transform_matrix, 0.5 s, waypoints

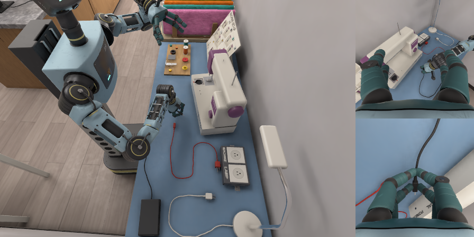R 431 -51 54, 26 14 -96, 64 72 28, 0, tips 19 -2 130, 19 7 131, -19 12 131, -19 -10 131. L 416 88 448, 57 -65 -50, -76 -65 -2, 112, tips 19 66 131, 19 -66 131, -19 -66 131, -19 66 131. Base. Camera 429 -621 867, 0 54 -84, 100 -3 -2
right matrix: -0.724 0.640 0.259 0.431 0.683 0.717 0.139 -0.051 -0.097 0.278 -0.956 0.054; gripper: 0.000; thumb: 0.019 -0.002 0.130; index: 0.019 0.007 0.131; middle: -0.019 0.012 0.131; ring: -0.019 -0.010 0.131
left matrix: 0.312 -0.757 0.574 0.416 -0.389 -0.653 -0.650 0.088 0.867 -0.020 -0.498 0.448; gripper: 0.112; thumb: 0.019 0.066 0.131; index: 0.019 -0.066 0.131; middle: -0.019 -0.066 0.131; ring: -0.019 0.066 0.131
base: 0.000 0.000 0.000

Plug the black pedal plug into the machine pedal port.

right matrix: -0.987 0.135 0.083 0.469 0.140 0.988 0.059 -0.079 -0.074 0.070 -0.995 0.049; thumb: 0.019 0.032 0.101; index: 0.019 -0.040 0.082; middle: -0.019 -0.036 0.085; ring: -0.019 0.036 0.085
left matrix: 0.311 -0.757 0.575 0.416 -0.390 -0.653 -0.649 0.088 0.867 -0.023 -0.498 0.448
